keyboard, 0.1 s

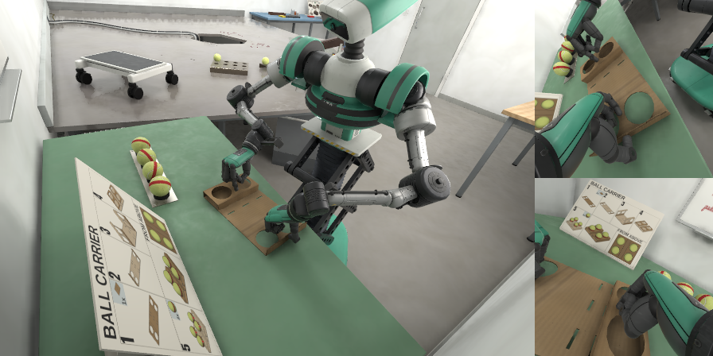R -51 576 692, -6 91 -40, -73 -32 -60, 0, tips 22 44 81, 18 42 122, 6 44 74, -10 40 66, -22 39 59. L 106 609 533, 8 99 -10, 70 -13 -70, 26, tips 17 -19 106, 16 -75 109, 7 -43 74, -10 -40 66, -22 -39 60. Base. Camera 613, 6 60 80, 99 -10 0

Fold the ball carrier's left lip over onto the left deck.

L> a3 w2 i1 j1 z2 index 0 -2 0
